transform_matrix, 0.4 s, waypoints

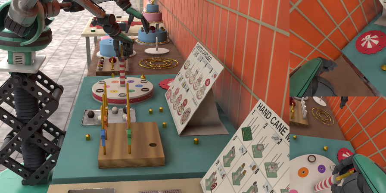R 473 -134 152, 0 1 -100, 72 69 1, 15, tips 14 31 124, 25 63 125, 6 61 125, -10 41 59, -21 40 53. L 575 218 209, -1 1 -100, -98 20 1, 96, tips 15 12 123, 21 -106 124, 4 -106 125, -13 -107 122, -28 -104 102. Base. Camera 416 -1719 573, 10 93 -37, 99 -11 -1
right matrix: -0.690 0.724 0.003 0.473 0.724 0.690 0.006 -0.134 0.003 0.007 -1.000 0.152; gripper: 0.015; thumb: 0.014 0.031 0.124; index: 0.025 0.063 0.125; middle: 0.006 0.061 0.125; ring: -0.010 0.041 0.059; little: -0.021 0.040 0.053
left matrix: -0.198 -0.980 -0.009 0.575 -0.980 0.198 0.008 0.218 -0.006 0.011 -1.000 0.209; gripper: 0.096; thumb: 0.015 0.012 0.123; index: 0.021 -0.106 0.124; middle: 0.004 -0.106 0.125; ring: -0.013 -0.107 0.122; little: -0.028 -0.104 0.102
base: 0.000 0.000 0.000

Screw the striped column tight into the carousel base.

right matrix: -0.405 0.914 0.002 0.472 0.914 0.405 0.003 -0.134 0.002 0.004 -1.000 0.152; gripper: 0.001; thumb: 0.018 0.060 0.112; index: 0.021 0.049 0.121; middle: 0.005 0.048 0.119; ring: -0.010 0.042 0.057; little: -0.021 0.041 0.051
left matrix: -0.197 -0.980 -0.009 0.575 -0.980 0.197 0.008 0.218 -0.006 0.011 -1.000 0.209
